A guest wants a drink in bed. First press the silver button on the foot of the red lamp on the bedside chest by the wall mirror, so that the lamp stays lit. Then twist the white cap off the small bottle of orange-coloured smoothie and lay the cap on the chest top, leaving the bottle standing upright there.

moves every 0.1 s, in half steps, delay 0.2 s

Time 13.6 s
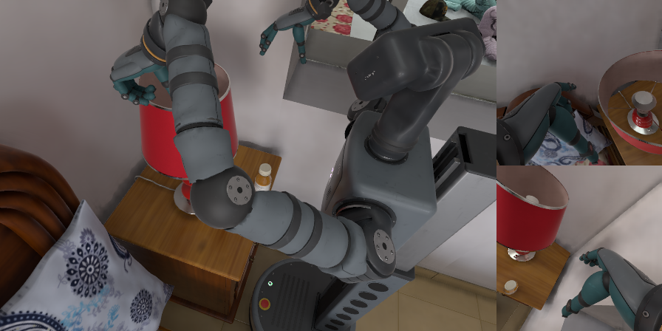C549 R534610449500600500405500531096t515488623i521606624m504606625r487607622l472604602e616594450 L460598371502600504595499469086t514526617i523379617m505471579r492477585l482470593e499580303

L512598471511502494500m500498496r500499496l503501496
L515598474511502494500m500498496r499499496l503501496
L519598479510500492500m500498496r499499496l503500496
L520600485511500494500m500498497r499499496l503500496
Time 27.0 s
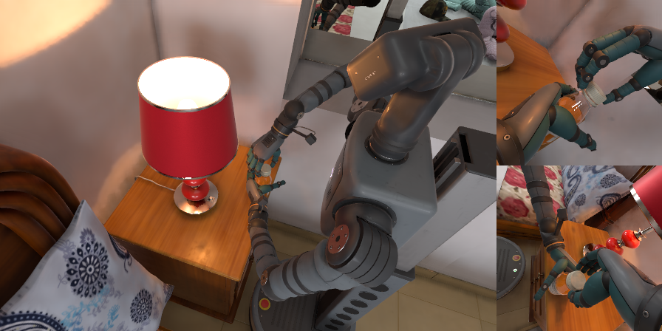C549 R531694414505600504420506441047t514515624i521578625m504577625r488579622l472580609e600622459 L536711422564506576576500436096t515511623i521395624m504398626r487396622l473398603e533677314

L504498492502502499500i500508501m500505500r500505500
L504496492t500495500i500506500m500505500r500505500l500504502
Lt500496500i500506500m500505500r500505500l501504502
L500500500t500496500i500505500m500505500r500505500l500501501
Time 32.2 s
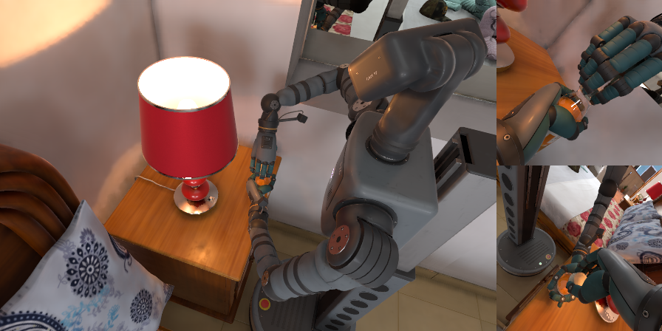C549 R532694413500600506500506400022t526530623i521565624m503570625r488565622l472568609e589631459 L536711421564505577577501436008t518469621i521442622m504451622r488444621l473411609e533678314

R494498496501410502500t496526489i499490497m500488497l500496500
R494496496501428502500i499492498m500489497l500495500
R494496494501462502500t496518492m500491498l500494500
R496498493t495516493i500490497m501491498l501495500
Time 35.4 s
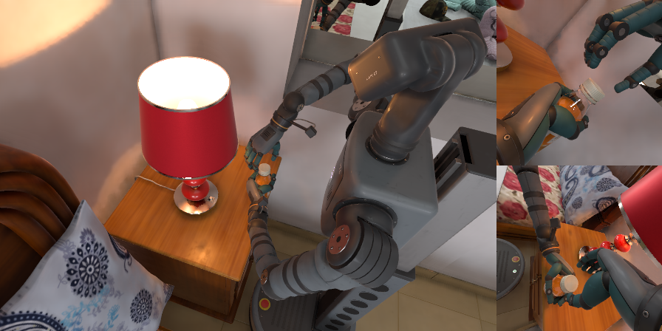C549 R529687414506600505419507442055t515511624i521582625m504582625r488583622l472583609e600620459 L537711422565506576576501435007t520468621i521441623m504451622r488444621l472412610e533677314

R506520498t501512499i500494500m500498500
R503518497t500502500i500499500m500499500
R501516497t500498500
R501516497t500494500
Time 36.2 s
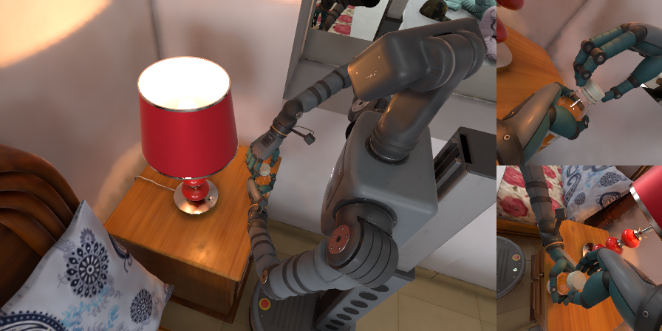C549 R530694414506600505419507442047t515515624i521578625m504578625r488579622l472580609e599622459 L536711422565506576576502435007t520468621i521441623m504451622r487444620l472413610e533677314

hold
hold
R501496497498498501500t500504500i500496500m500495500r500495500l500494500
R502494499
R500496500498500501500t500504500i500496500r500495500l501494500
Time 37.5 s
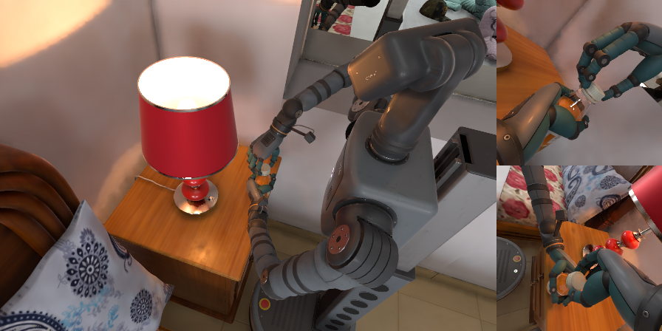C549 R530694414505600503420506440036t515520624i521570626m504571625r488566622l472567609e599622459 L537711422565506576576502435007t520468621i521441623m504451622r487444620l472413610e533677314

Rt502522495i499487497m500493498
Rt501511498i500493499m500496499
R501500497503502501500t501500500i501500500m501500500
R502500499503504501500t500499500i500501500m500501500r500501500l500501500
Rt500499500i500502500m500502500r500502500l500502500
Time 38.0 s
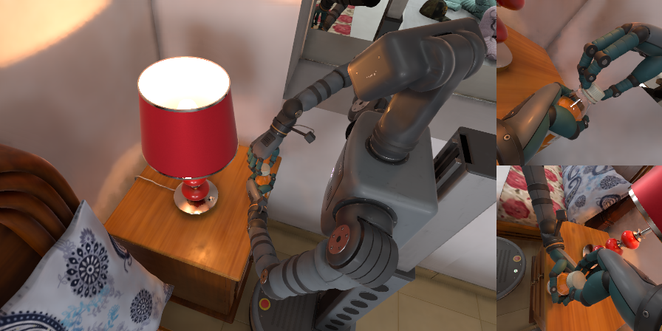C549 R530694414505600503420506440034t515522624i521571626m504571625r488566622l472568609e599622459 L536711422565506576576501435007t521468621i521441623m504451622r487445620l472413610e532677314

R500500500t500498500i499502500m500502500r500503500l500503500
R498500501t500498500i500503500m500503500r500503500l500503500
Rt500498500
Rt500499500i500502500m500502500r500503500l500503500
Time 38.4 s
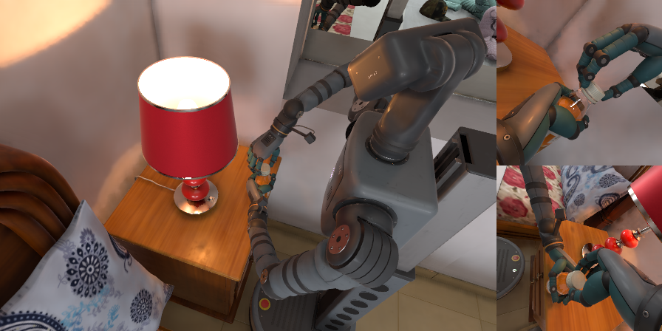C549 R530694415505600504419506441039t515519624i521573626m504573625r488568622l472570609e600621459 L536711422565506576576502435007t521468621i521441623m504451622r487445620l472413610e532677315

Rr500507500l500507500
Rl500507500
hold
Rt500506500i500494500m500495500r500494500l500495500 Lt502477492l500501500
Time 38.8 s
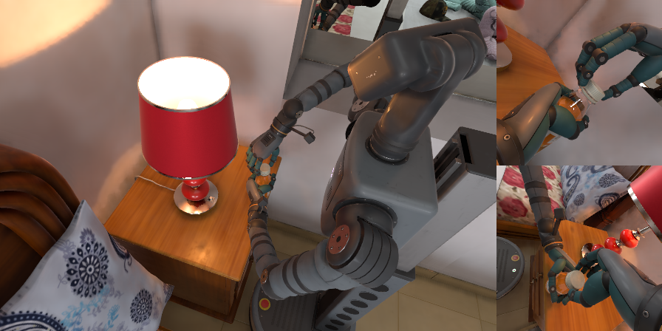C549 R530694415505600504419506441042t515518624i521575626m504575625r488574622l472575609e599622459 L536711422565506576576502435007t521468621i521441623m504451622r487444620l472413610e532677314

R501500497499498498500r500494500l500495500
R501500497499496498500i500494500m500495500r500494500l500495500
R499498498500496500500t500499500i500499500m500495500r500494500l500495500
R500500500500494500500t500501500i500498500m500499500l500494500
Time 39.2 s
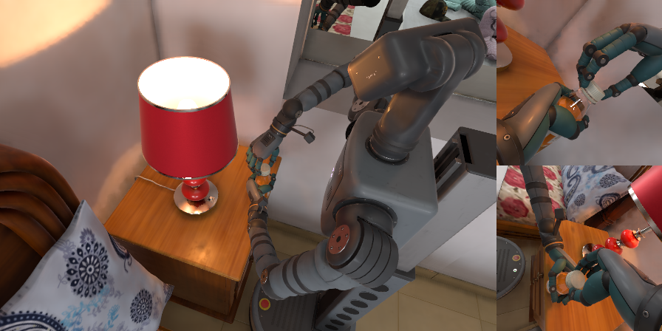C549 R530694415505600504420507441036t515521624i521572626m504571625r488571622l472573609e599622459 L536711422565506576576502435007t521468621i521441623m504451622r487445620l472414610e533677314

R502500499500494500500t501514497i500491498m500497499
R501500497500496500500t502528492i499484496m500495498
R501500497500496500500t503536487i499479494m500491497 L502512493
R501498497500496500500
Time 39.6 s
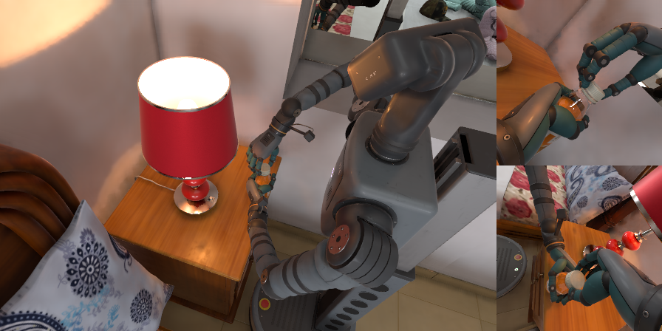C549 R530694415505600504422506437034t516522624i521571626m504570625r488565622l472567609e599622459 L536711422565506576576502435007t521468621i521441623m504451622r487445620l472414610e533677315

R501498497500496500500i499477493m500490496r500498500l501498500
R501498497500484500500
R499498498502464499500t502533488
R499498498502442499500
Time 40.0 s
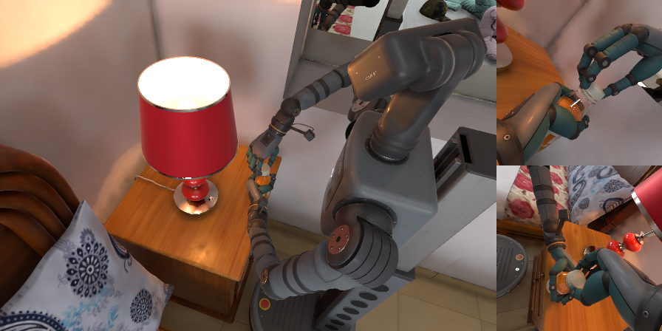C549 R530694415505600504425506434032t516524624i521572626m503570625r488564622l472566609e599622459 L536711422565506576576502435007t521468621i521441623m504451622r487445620l472414610e533677314

R501498496500422500500
R503498495500408500500t495533488m502492498
R504498494500398500500t489532488i501476493
R506498494500394500500t484532488i501475492e423538489
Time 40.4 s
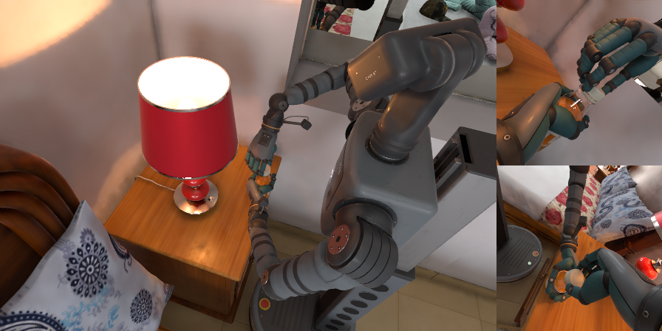C549 R529694415502600506464507407029t527525624i519572626m503566624r488563622l473565609e594627459 L537711422564506576576502435007t521468621i521441623m504451622r487445620l472414610e533677314

R504498494502394499500e418530487
R501498497502400499500t492533487i500477493
R502498499502412499500t499533487m501489496
R500498500503432501500t502533488i499479494
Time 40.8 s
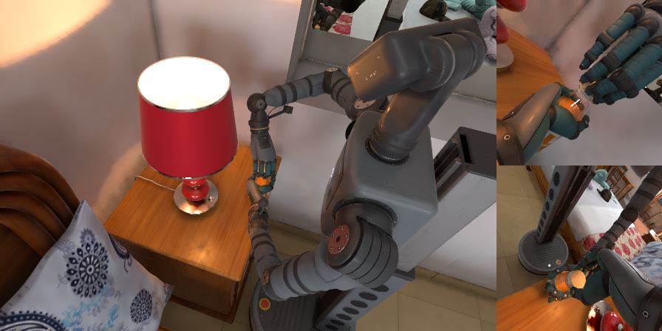C549 R530694414497600505540506409032t512523624i521571625m504570626r488563622l473565609e579635457 L536711421564505576576502436007t522468621i521441623m504451622r487445620l472414610e533678314

R499498498503464501500
Rt505534488
hold
hold
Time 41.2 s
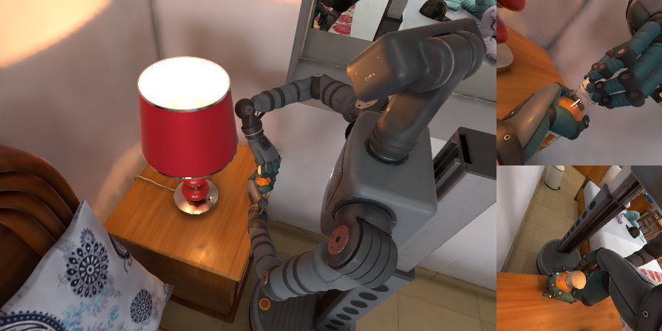C549 R530693414496600503573505432032t510523624i522570625m504570625r488563622l473565609e569638454 L536711421565505576576502435007t522468621i521441623m504451622r487445620l472414610e533678314

R497498497506504504500t503522494i499488497m500493498
R497498497506506506500t500504500i500498500m500499500
R497498497506506504500t500499500i500501500m500501500r500501500l500501500
R497498499503506503500t499499499i500502500m500502500r500502500l500502500
Rt499499499i500502500m500502500r500503500l500503500
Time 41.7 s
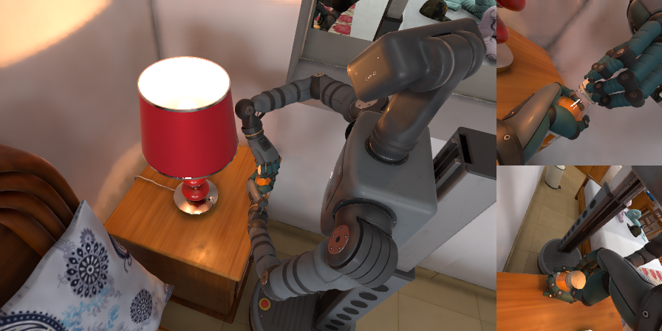C549 R530693414495600505572507431033t511522624i523570626m504570625r488563622l473565609e569638454 L536711421565505576576502435007t522468621i521441623m504451622r487445620l472414610e533678314

R499500498503510501500i500502500m500503500r500503500l500503500
R501500497503532501500t501493500i499506500m500507500r500510500l500511500
R502500499501556502500t503494500i498508499r500510500l500512500
R503500501500576500500t503496501i498505500m500503500r500510500l500510500
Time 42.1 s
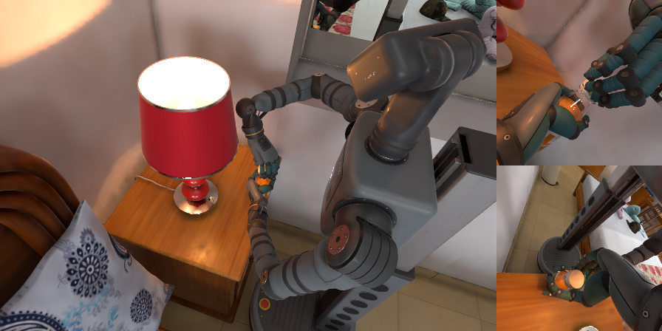C549 R529693414495600506569508428038t511520624i523574626m504573625r488566622l473568609e569638454 L536711422565505576576502435007t522468621i521441623m504451622r487445620l472414610e533677314

R502500499500592500500t503500501i499500500
R501500497500600500500t502501500
R501498497500604500500i500498500 Lm501502500r501503499l501501500
R501498497500602500500
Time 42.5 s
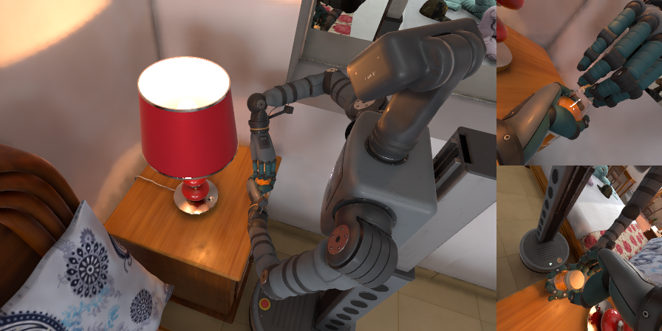C549 R530693414499600508520508402050t514514625i521580626m504578625r487578622l473580609e581634458 L537711422565505576576502435007t522468621i521441623m504451622r487445620l472414610e533677314

R501498497501596502500
R501498497501584502500
R501498496498574501500 Lt500477492m500504498
R499498496498548501500
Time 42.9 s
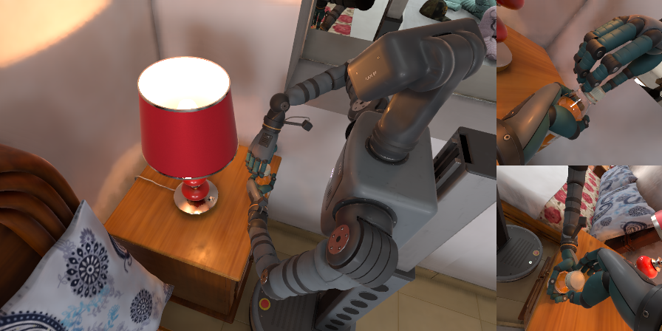C549 R530693414505600507446509417048t515515624i521578626m504578625r487578622l473580609e595626459 L537711422565506576576502435007t522468621i521441623m505450623r488445620l473415610e533677314

R499500496500518500500
R501500497
R501500497500500500500
Rt500502500i500498500m500498500r500498500l500499500
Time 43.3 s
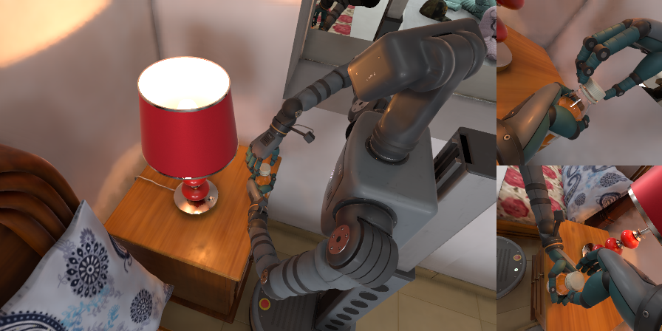C549 R530693414507600505419508442048t515515624i521578626m504578625r487578622l473580609e599623459 L537711422565505576576502435007t521468621i521441623m505451622r488445620l473415610e533677315

R502500499499498503500t500507500i500495500m500495500r500494500l500494500
R504500501499496503500t500510500i500495500l500491500
R506500500501496502500t500504500i500494500m500495500r500494500l500496500
R503500497500494500500t500497500i500494500m500495500r500495500l500496500
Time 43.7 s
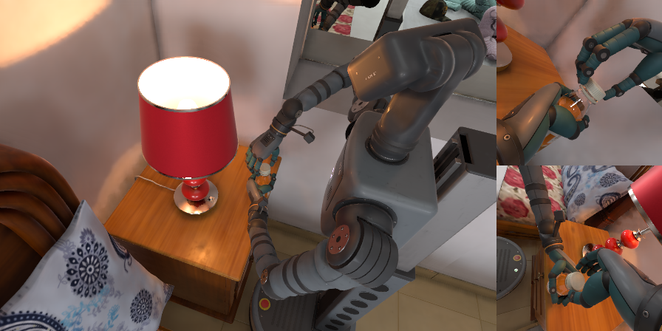C549 R530693414506600504419507441044t515517624i521576626m504576625r487576622l473579609e599622459 L537711422565505576576502435007t521468621i521441623m505451622r488445620l473415610e533677315

R501500497500474500500t500502500i500498500m500499500r500495500l500497500
R502500499500448500500t501518496i500493498m500498499
R502500499500428500500t503532490i500487496m500496498
R501498497500414500500t503534488i499483495m500492497e456530502
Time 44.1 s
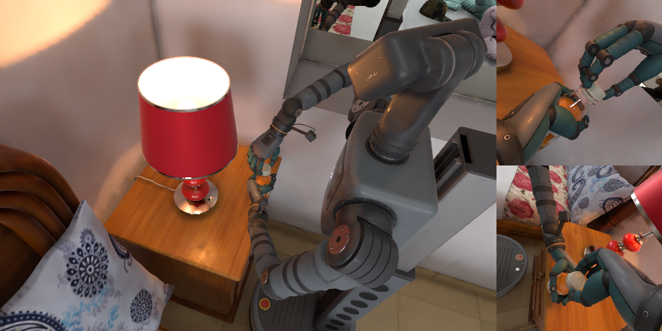C549 R530693414505600504426507433037t515519624i521571626m504571625r488569622l473572609e599622459 L537711422565506576576502435007t521468621i521441623m505451622r488445620l473415610e533677315

R501498497500404500500t501524493i499485497m500492498l500499500 Le509502503
R502498499500398500500t500521494r500499500l500498500
R502498499500396500500t501524493i500484496m501491498
R502498499502398499500t500520495i500488497m501493498
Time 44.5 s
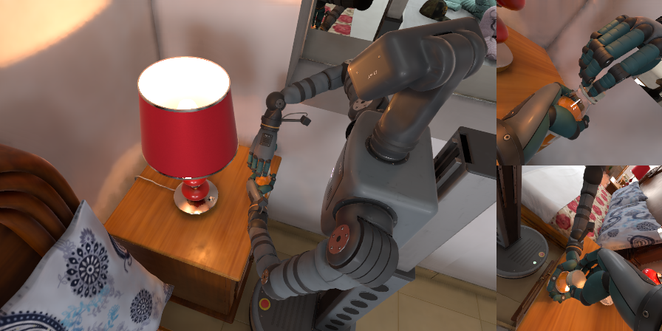C549 R530693415502600506479506402032t516525624i521572625m504572625r488567622l472570609e590629459 L536711422565505576576502435007t521468621i521441623m505451622r488445620l473415610e533677314

R502498499503406501500t499515497i500491498m501495499
R501498502503416501500e438512484
R500498500502442499500m500496499
R500498500502476499500t500516496
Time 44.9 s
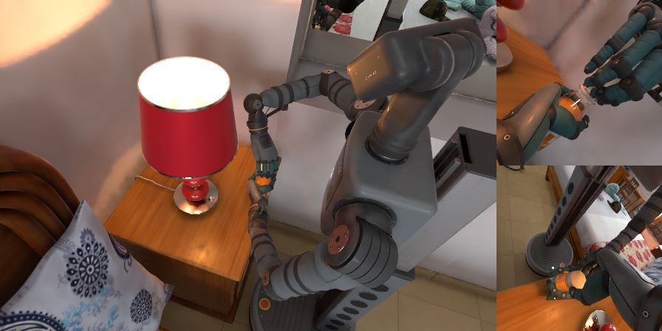C549 R530693415496600505553506415033t516523624i522571625m504571625r488566622l472568609e575637456 L537711422565505576576502435007t521468621i521441623m505451622r488445620l473415610e534678314

R502500499t499511497i499495499m500497499
hold
Ri499494499
Rt500505499i500497500m500498500
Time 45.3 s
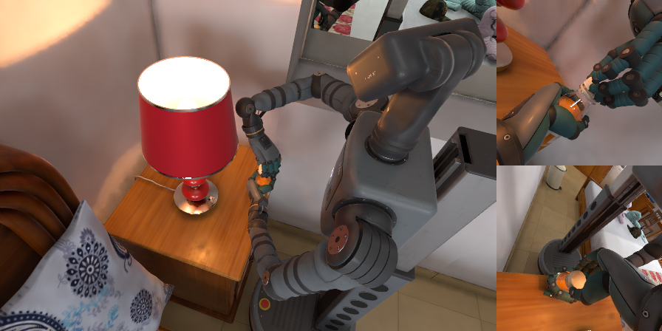C549 R530693415496600504573506432034t515523624i521572625m504572625r488566622l472568609e569637455 L537711422565505576576502435007t521468621i521441623m505451622r488445620l473415610e534678314

R501498496503504501500t501500500i501500500m500500501 Lt502477492
R501498496503506501500t500499500i500501500m500501500r500501500l500501500
R501500497501504502500t500499500i500502500m500502500r500502500l500502500
R501500497501520502500t500499500i500502500m500503500r500503500l500503500
R501498497500548500500t500497500i500503500m500504500r500504500l500504500
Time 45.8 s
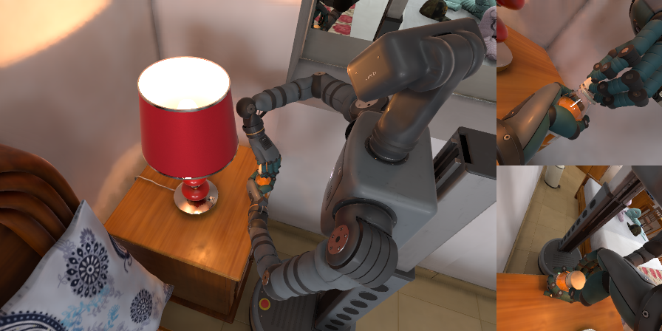C549 R530693415495600505571507430037t516521624i522572626m504573626r488566622l472568609e569637455 L537711422565505576576502435007t521468621i521441623m505451622r488445620l473415610e534678314

R501498497500572500500t500494500i500505500m500504500r500510500l500510500
R501498496500588500500t500495500i500503500l500509500
R501498496500598500500t500498500
R501500496500604500500i499500500
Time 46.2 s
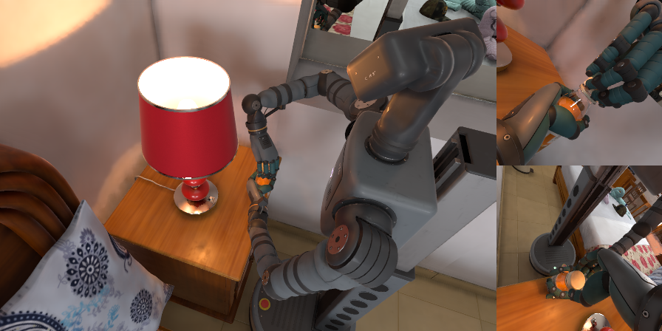C549 R530693415497600507544507411044t515518624i522576626m504577625r487572622l472574610e576636457 L537711422565505576576502435007t522468621i521441623m505451622r488445620l473415610e534678314

R499500496501602502500
R499498498501598502500
R499498498500590500500
R499498496500578500500
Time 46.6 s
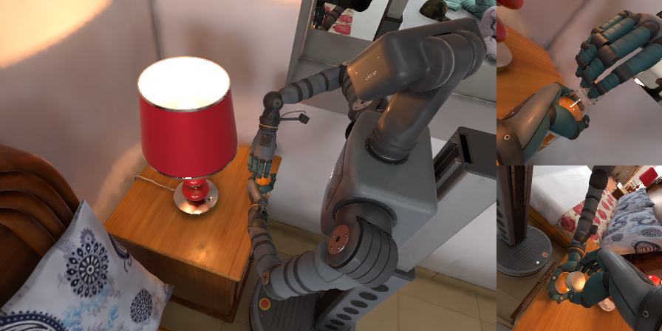C549 R530693414503600507469508405047t515515624i521578626m504578625r487578622l472580609e592628459 L537711422565506576576502435007t522468621i521441623m505451622r488445620l473415610e534678314

R499498496499560503500
R501498496498530501500
hold
hold
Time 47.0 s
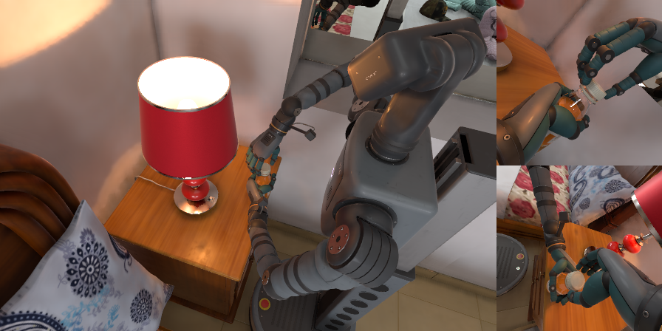C549 R530692414505600504421507439047t515515624i521578626m504578625r487578622l472580609e599622459 L537711422565505576576502435007t522468621i521441623m505451622r488445620l473415610e534678314

hold
hold
R502500499501498502500t500502500i500498500m500498500r500498500
Rt500506500i500495500m500495500r500494500l500494500
R502500499501496502500i500495500m500495500l500491500 Lm500504497r500502499
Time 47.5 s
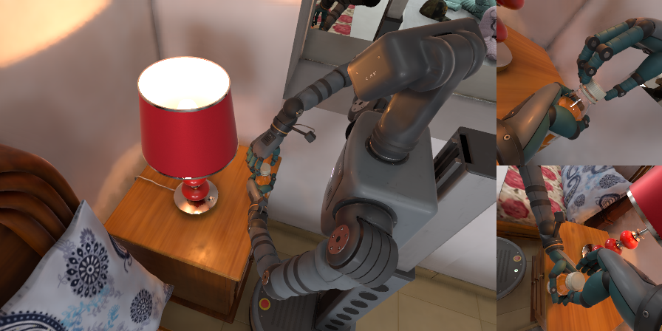C549 R530692414506600504420507441047t515515624i521578626m504578625r487578622l472580609e600621459 L537711422565505576576502435007t522468621i521441623m505451622r488445620l473415610e533678314

R501500497500490500500t500505500i500494500m500495500r500494500l500496500
R502500499500468500500t500501500i500495500m500495500r500495500l500496500
R502500499500444500500t500506499i500496499m500498499r500495500l500497500
R502500499500426500500t501520495i500491497m501496498 Lt501477492m500502500
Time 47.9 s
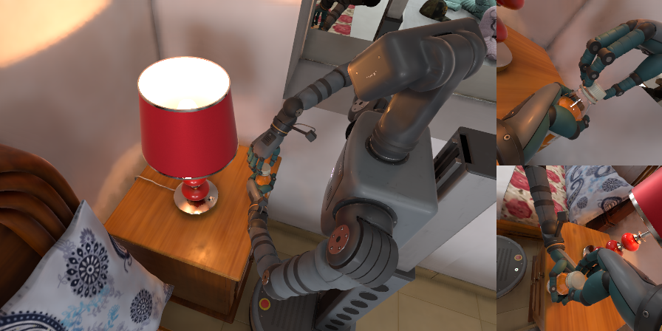C549 R530692414505600504424507435037t516520625i521572626m504572626r488571622l472573610e600621459 L537711422565505576576502435006t522468621i521441623m504452621r488445620l473415610e533678314

R501498497500414500500t502532489i500485495m501494497
R502498499500404500500i500484496m501493498e441538498
R502498499501396502500t501530490i500482496m500490498r500499500l500498500
R502498499501396502500i499481495
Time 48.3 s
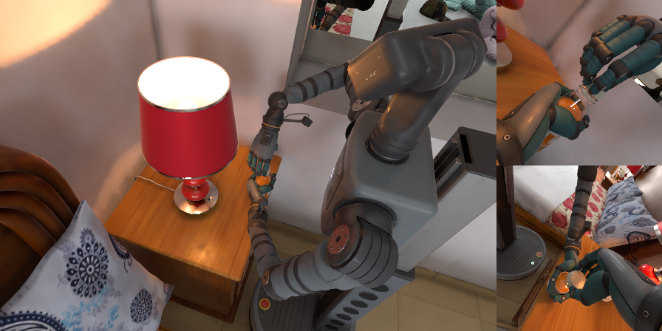C549 R530693415502600506473506404033t517524624i521572625m504572625r488567622l472570610e593627459 L537711422565505576576502435007t522468621i521441623m504451622r488445620l473415610e534678314

R502498499502400499500t500527491i499482495
R502498499502408499500t500524493i499485497m501492498
R500498500502420499500t499520494i500487497m501493498
R500496500503448501500t500517496i500489498m501494498
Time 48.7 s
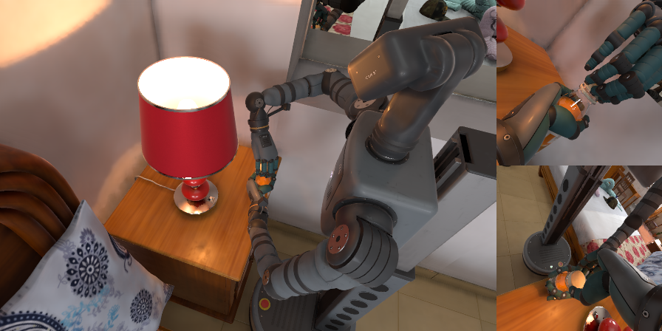C549 R530692415497600504548506413032t516524624i521571625m504571625r488566622l472568610e578635457 L537711422565505576576502435007t521468621i521441623m504451622r488445620l473415610e534677314

R502490499503480501500t500515497i499490498m500494498e483492499
R502492499t501513497
Ri499491498m500494498
Lm500504498r501501500
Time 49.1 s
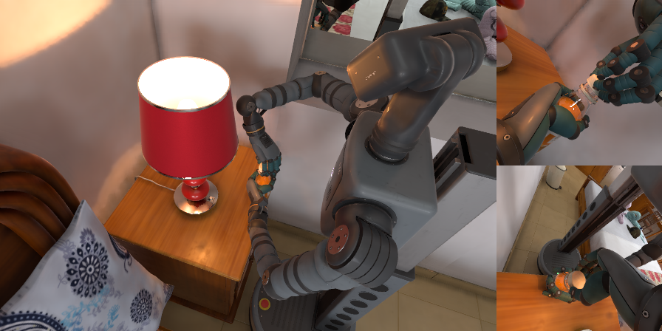C549 R530691415495600504573506432033t515523624i521571626m504572626r488566622l472568610e569637455 L537711422565505576576502435007t522468621i521441623m504451622r488445620l473415610e534678315

Rt501516496i500490497
Rt501518495i500489497m500494498 Lt501480493i499509497m500503498r500501500
R501494497t502519495m500493498 L500510494t500492498i499504499m500501500
R501488497t502520495i499488498 L500508494t500501500i500499500m500499500r499500500
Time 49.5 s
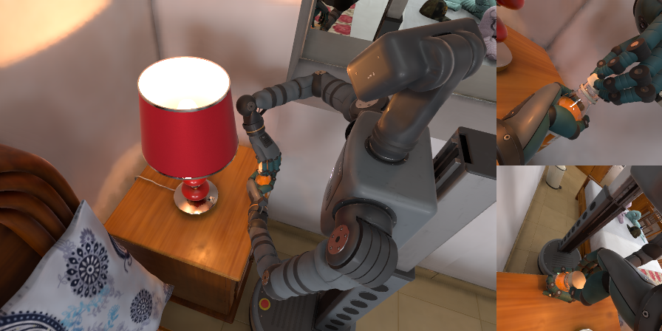C549 R530691415495600504573506432033t515523624i521571625m504572625r488566622l472568610e569636455 L537711422565505576576502435007t522468621i521441623m504451622r488445620l473415610e534678314

R499478509500502500500t502521494i499487497m500492498 L502506493t500501500i500499500m500498500r500499500l500499500
R496470520500504500500 L502504493t500501500i500499500m500498500r500498500l500498500
R489470537500510500500t502520495 L500502494i500498500m500497500r500498500l500496500
R482474554500516500500 L501500496t500503500i500496501m500494501r500495500l501498500
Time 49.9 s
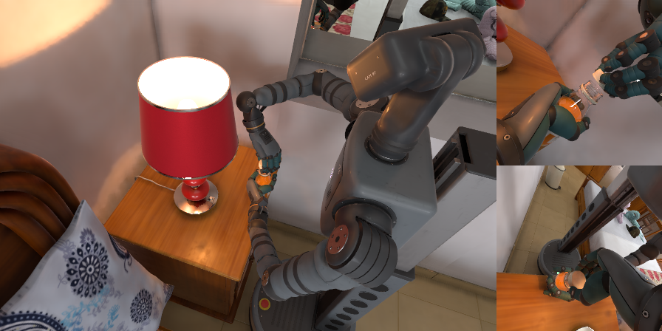C549 R530687417495600504572506431033t515524624i521571625m504572625r488566622l472568610e570635455 L537711422565506576576501435012t521472621i521439623m504450622r488443621l472414610e534678314

R471490560502522499500 L501498497t497512502i500486502m500487502r500484500l501494498
R462510557502526499500t501518495i500488497m501493498 L501498497t494522503i500476502m500475503r500479501l500491496
R455530544500530500500 Lt493529501i500476501m500471502r500478501l500486494
R453546530501532502500 Lt496523500i500480500m500472501r500478501l500491496
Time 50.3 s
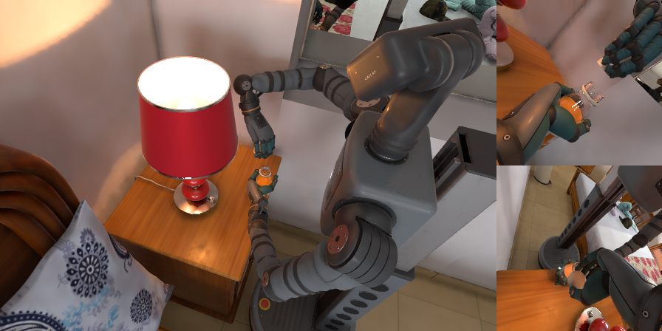C549 R525684429496600505562506422033t516524624i521571625m503572625r488566622l472568610e571632457 L537711421565506576576500435029t520479623i521429625m504440623r488433621l473409608e533678313

R455560517503530501500 Lt499515500i499487501m500480501r500483500l500493497
R457566510503526501500 Li500492500m500486500r500486500l499495497
R461572502503524501500 Lt500500501i500497500
R463574497500522500500 Lt500497500
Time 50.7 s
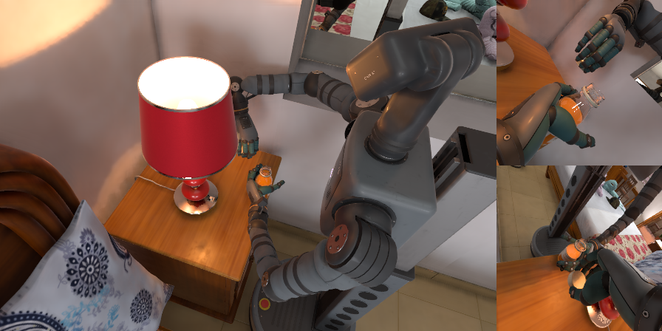C549 R514695436497600505542506409033t516523624i521571625m504572625r488566622l472568610e566636454 L537711421565505576576500435087t515507624i521403626m504407626r488407622l473399604e533678313

R469576495501518502500
R473576494503514501500
R479572494503508501500
R486566494501504502500
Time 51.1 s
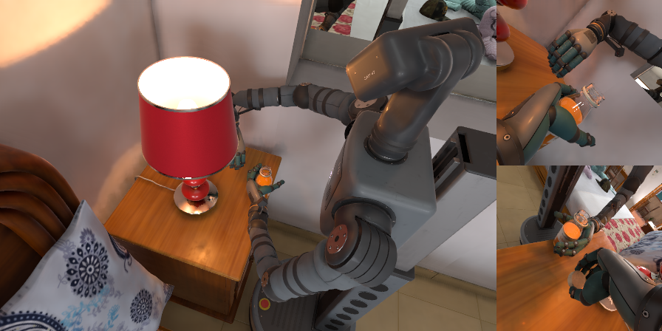C549 R506712436498600506527506404033t516523624i521571625m504572625r488566622l472568610e559643448 L537711421565505576576500435088t515505624i521402626m504402625r488402622l473398604e533678313

R494552496
R499536496 Ll499498499
R501520496 Ll499499499
R501510497 Ll499500500
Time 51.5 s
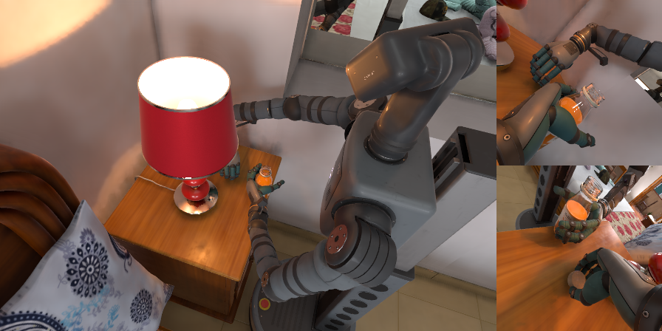C549 R503725435498600506524506403033t516523624i521571625m504572625r488566622l472568610e551649440 L537711421565505576576500435088t515505624i521402626m504402625r488401622l473398604e534678313

R501504497 Ll500501501
Ll500501500
Ll500501501
Rt502520495
